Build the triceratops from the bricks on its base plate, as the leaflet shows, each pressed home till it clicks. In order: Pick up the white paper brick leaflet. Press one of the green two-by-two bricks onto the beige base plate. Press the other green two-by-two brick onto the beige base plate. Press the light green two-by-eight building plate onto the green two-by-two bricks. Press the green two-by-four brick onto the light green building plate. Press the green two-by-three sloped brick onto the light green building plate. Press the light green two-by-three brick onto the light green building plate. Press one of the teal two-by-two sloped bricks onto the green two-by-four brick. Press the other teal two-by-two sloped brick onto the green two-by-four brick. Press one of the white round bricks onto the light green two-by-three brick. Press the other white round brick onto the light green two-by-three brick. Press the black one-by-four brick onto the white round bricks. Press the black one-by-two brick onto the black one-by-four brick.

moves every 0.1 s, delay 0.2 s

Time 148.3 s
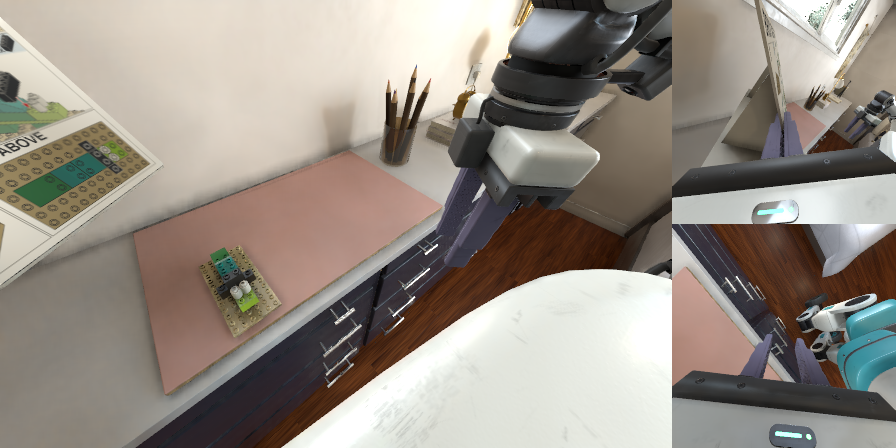C545 R539563301500600500490500401044e611515303 L398515247530522593585450485003e407545132

B500500464
L500499499 B500500473
B500500482
R499500500 L500498498
hold
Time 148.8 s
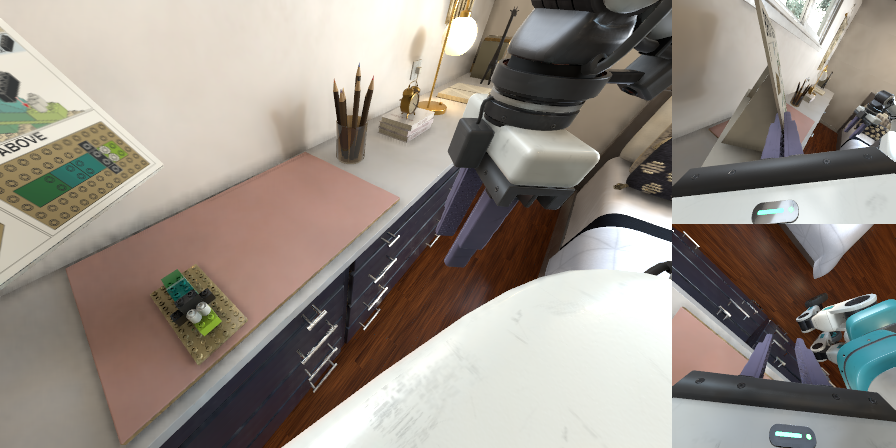C545 R539563301500600500490500401044e611515303 L398515246530522593585450485003e407545131

hold
L500499500
hold
hold
L506500514502502500500
L512501530502505500500
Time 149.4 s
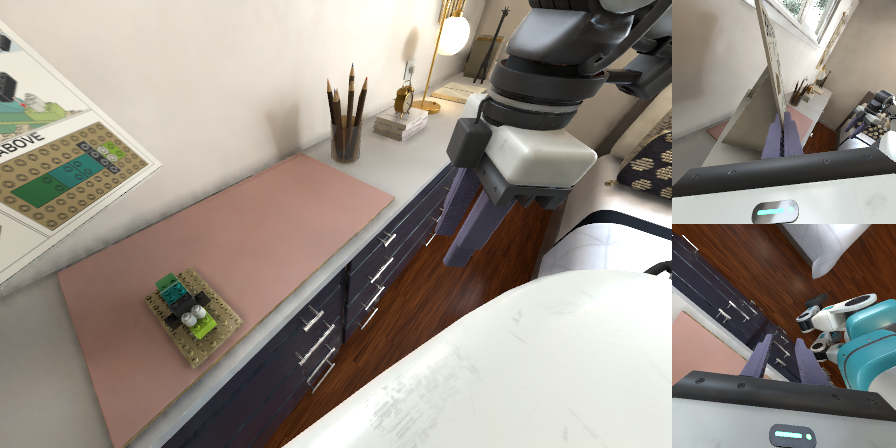C545 R538563301500600500490500401044e611514303 L398515246530522593585450485003e407545131

L516503542501508500500
L517503547501508500500
L519502548501508500500
L520502548502508500500
L519502549502509499500
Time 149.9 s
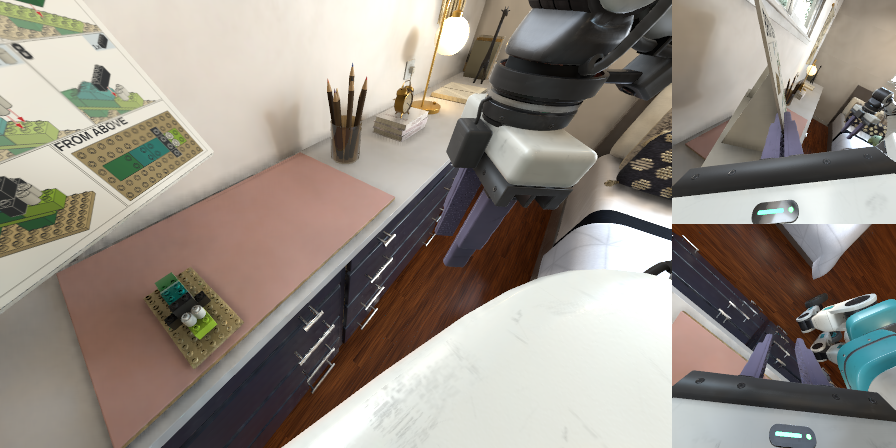C545 R538563301500600500490500401044e611514303 L405516265540523589583450475003e395540141

L518501549501509499500
L518502549501508500500
L519501549502507500500
L519501549502508499500
L518502549502508499500
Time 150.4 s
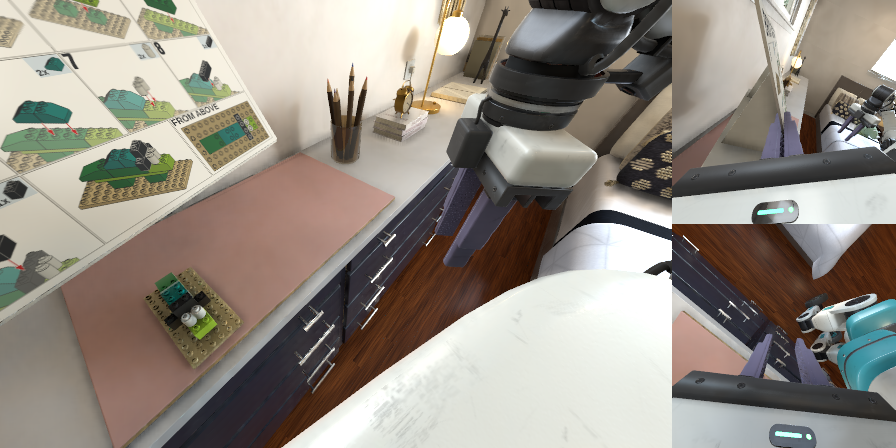C545 R538563301500600500490500401044e611514303 L416518292555523581578450462003e377534167

L518502549502508499500
L518502548502508499500e497497556
L518503548502508499500
L517507548502507500500
L516515546502506500500
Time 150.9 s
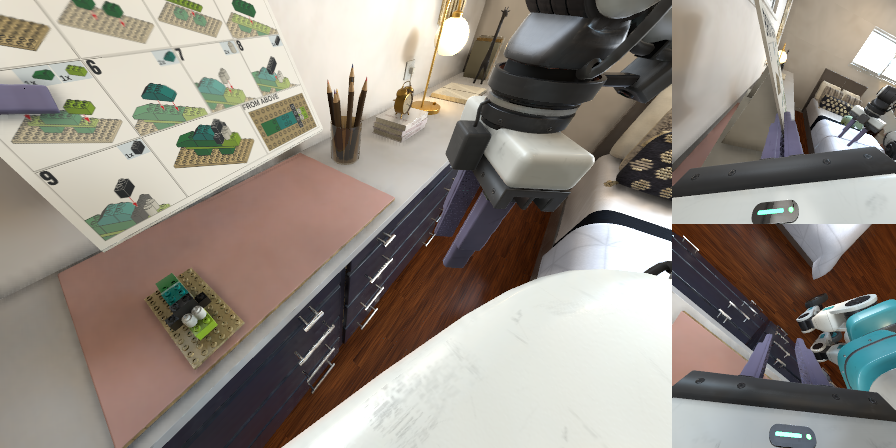C545 R538564301500600500490500401044e611514303 L426520316566523571571450450003e371533199

L514523542502504499500
L511533535
L509541528501500499500e508518521
L507545523
L505547519
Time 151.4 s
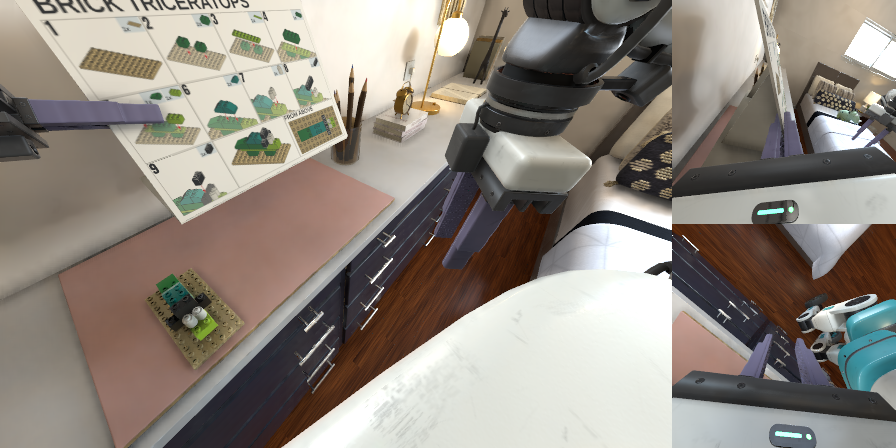C545 R538564301500600500490500401044e611515303 L435535341573522564565451442003e377538225

L503549511
L501550504
L500544501
L501537499
L501526499
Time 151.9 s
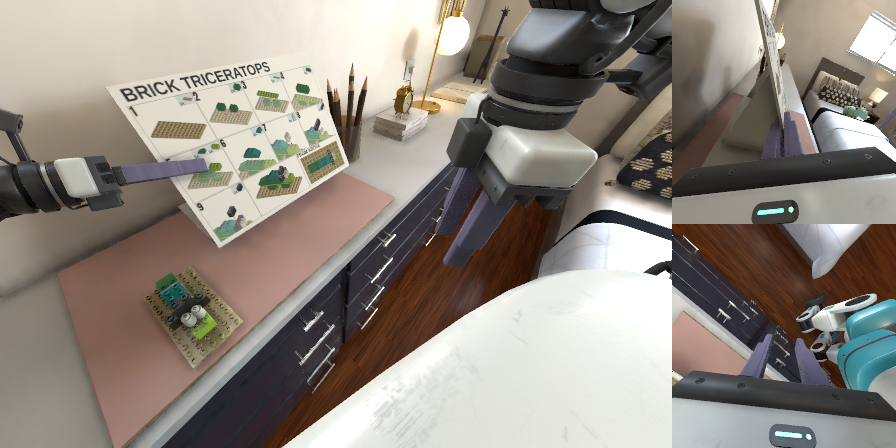C545 R538563301500600500490500401044e611514303 L437561348573522564565451442003e381551231

L500518500
L500514500
L500512500
L500507500
hold
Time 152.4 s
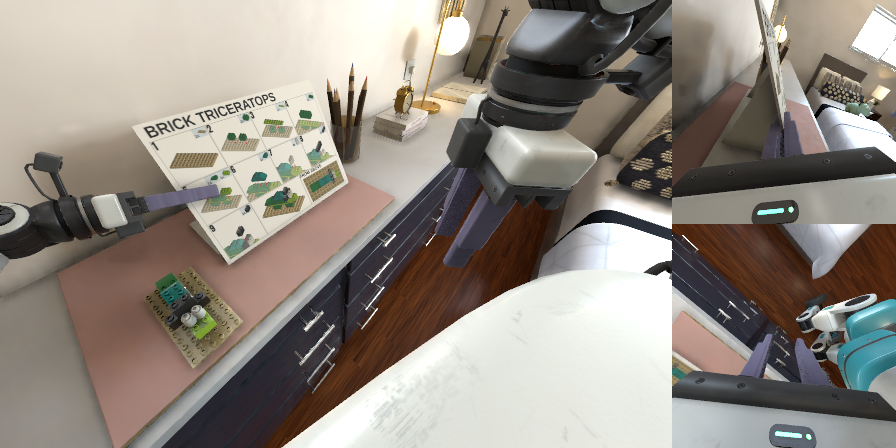C545 R538563301500600500490500401044e611514303 L437574348574522564565451442003e383560230

L501503499
hold
L500500500501500499500
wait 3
L500500500500500500540
L500500500500500500540
L500500500500500500540
L500500500500500500537
hold
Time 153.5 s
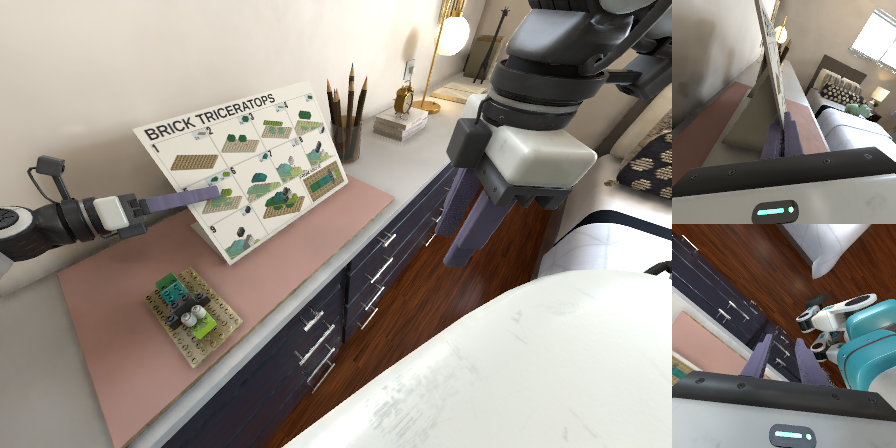C545 R538563301500600500490500401044e611514303 L437574349573522564565450443013e383561230

hold
hold
hold
hold
L493499493
L485498485
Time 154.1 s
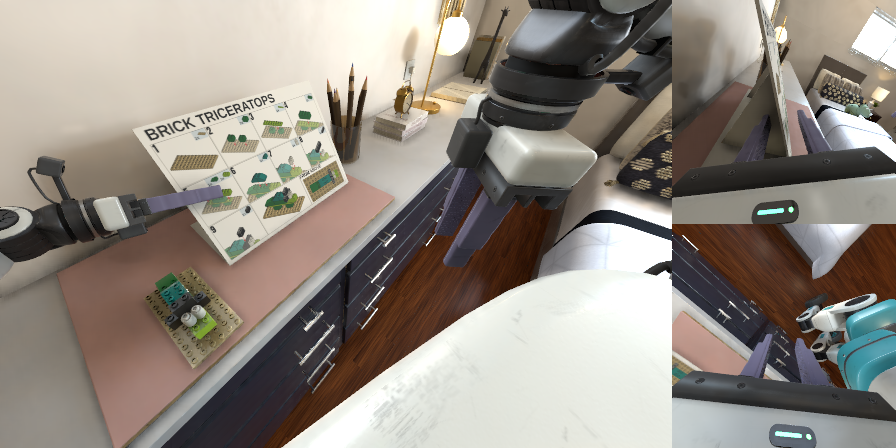C545 R538563301500600500490500401044e611514303 L437574349573522564565450443050e383561230

L479496480
L477493479
L477489479e490491481
L478486480
L480477482
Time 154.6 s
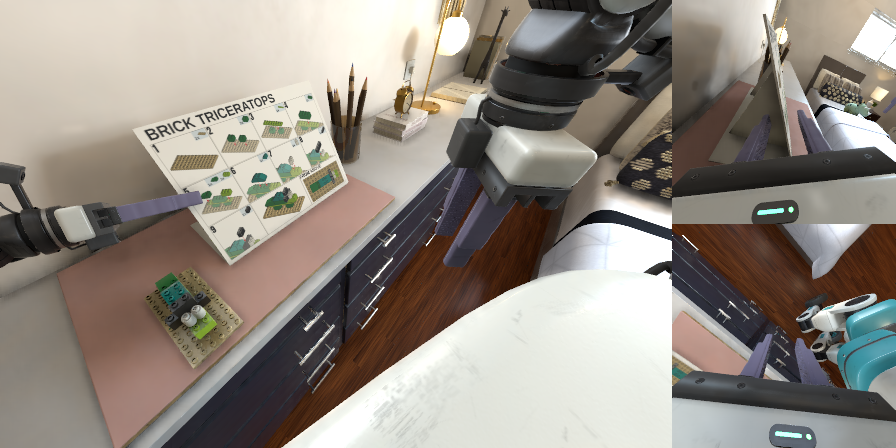C545 R538563301500600500490500401044e611514303 L428572341573522565565450443050e379561222

L482469484
L486470488
L492478492
L496488497
hold
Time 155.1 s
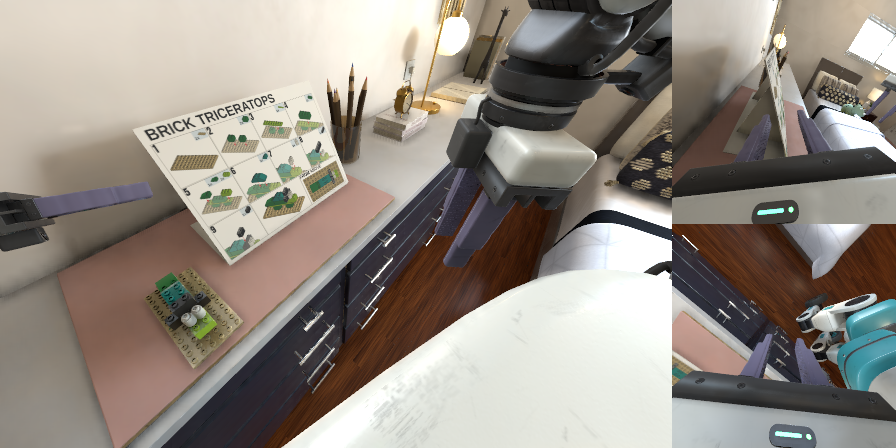C545 R538563301500600500490500401044e611514303 L418559332573522565565450443050e375554214

L500500500
hold
hold
L500500500
hold
L500501500
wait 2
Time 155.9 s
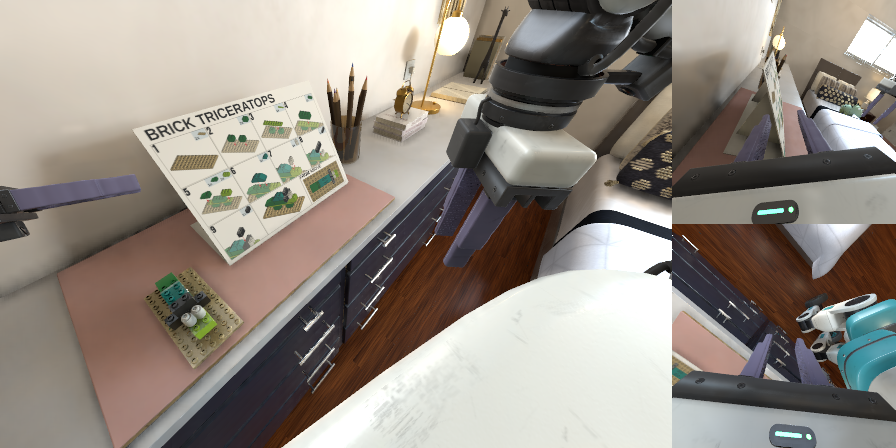C545 R538563301500600500490500401044e611514303 L417556331573522564565450443050e375553213

hold
hold
hold
hold
hold
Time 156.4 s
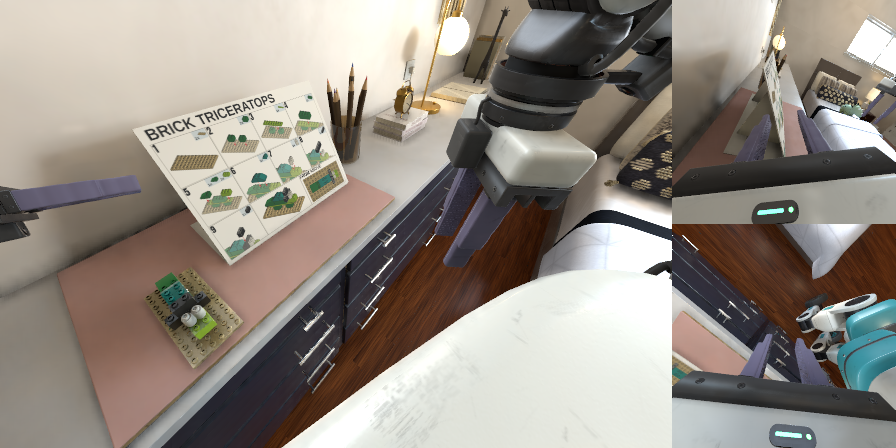C545 R538563301500600500490500401044e611514303 L417556331573522564565450443050e375553213

hold
hold
hold
hold
hold
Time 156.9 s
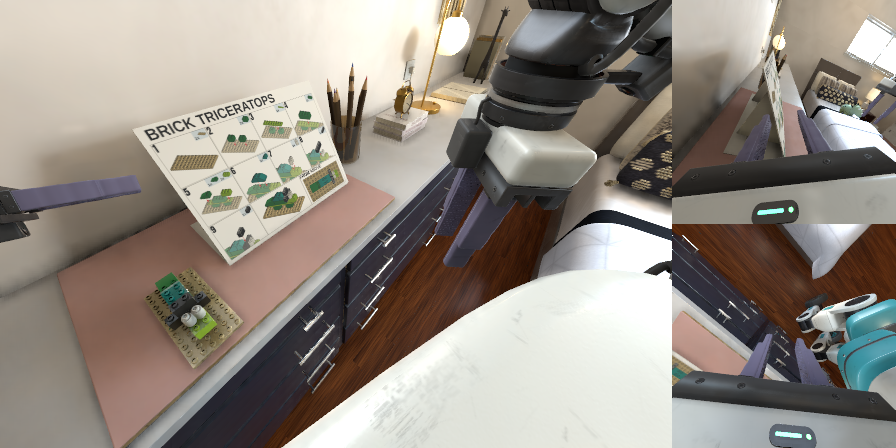C545 R538563301500600500490500401044e611514303 L417556331573522564565450443050e375553213

done
